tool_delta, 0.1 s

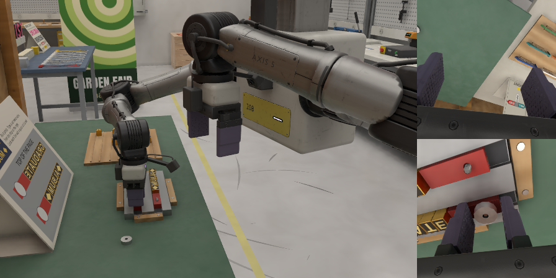R -188 509 969, 0 100 0, 8 0 -100, 34. L 7 242 678, 0 100 0, 47 0 -88, 94. Base. Camera 551, 0 34 94, 100 0 0

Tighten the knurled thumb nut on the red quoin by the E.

R500500500500500441500 L500500500 B500500500
